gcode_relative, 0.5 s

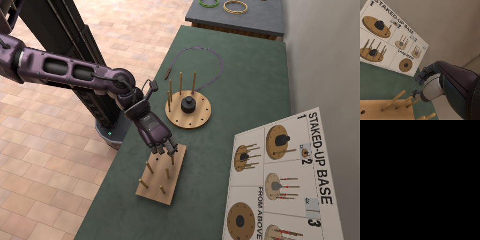R 480 -537 200, 24 -22 -95, 71 -63 32, 20, tips 13 23 105, 20 56 106, 5 55 106, -8 33 55, -18 33 50. Base. Camera 529 -703 628, -5 51 -86, 99 11 1

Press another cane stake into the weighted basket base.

G91 G1 X4.3 Y5.2 Z-18.5
